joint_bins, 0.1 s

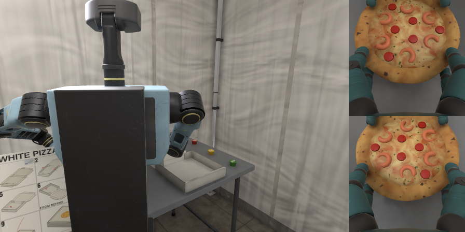R joints 40 1 -62 75 56 -54 59, 451 191 64, 9 70 -70, 99 -13 0, 112, tips 19 -66 131, 19 66 131, -19 67 131, -19 -66 131. L joints 56 61 -78 65 129 -76 -19, 469 318 62, -8 -70 -71, -99 13 -1, 112, tips 19 67 131, 19 -66 131, -19 -66 131, -19 66 131. Torso joints 732. Base. Camera -588 -103 548, 97 -12 -23, -12 -99 1

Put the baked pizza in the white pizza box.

130 128 129 132 127 124 132 254 128 128 128 128 128 128 128 128 128 128 128 128 130 131 129 133 127 127 132 255 128 128 128 128 128 128 128 128 128 128 128 128 128 128 128 128
